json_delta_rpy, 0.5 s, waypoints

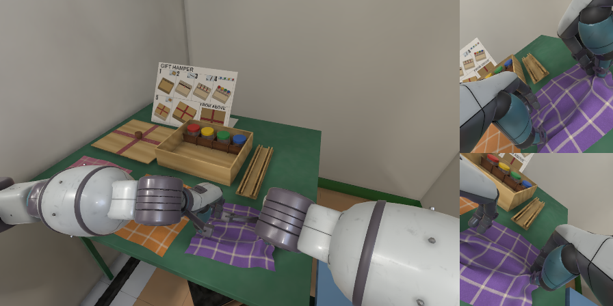R 670 -197 854, 0 0 -100, 100 -2 0, 0, tips 19 43 154, 27 62 154, 6 62 155. L 667 -32 846, 8 -1 -100, -99 14 -8, 41, tips 21 -27 153, 30 -89 155, 6 -89 154. Base. Camera 312 -190 1376, 77 22 -60, 29 -96 1

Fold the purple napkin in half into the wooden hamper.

{"right": {"position": {"x": 0.0, "y": 0.1, "z": 0.0}, "thumb": {"thumb_x": 6.1, "thumb_y": 32.1, "thumb_z": -12.5}, "index": {"index_x": 2.0, "index_y": -20.0, "index_z": -8.7}, "middle": {"middle_x": 0.9, "middle_y": -10.3, "middle_z": -5.7}}, "left": {"position": {"x": 0.1, "y": 0.1, "z": -17.5}, "thumb": {"thumb_x": 0.1, "thumb_y": -0.6, "thumb_z": 0.5}, "index": {"index_x": 0.0, "index_y": -0.1, "index_z": 0.0}, "middle": {"middle_x": 0.0, "middle_y": -0.3, "middle_z": 0.2}}, "base": {"forward": 0.1, "left": 0.1, "turn_left": 0.0}}
